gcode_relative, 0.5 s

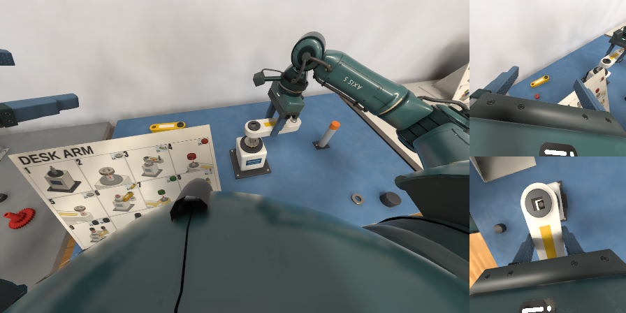R 436 -200 184, 1 20 -98, 100 0 1, 52. L 392 239 402, 80 -47 -39, -59 -73 -34, 110. Base. Head -12 54. Camera 101 -15 528, 57 -12 -81, -20 -98 0

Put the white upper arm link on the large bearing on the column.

T1 G91 G1 X0.2 Y0.2 Z-10.1 A0.0 B0.0 C0.0 S41.9
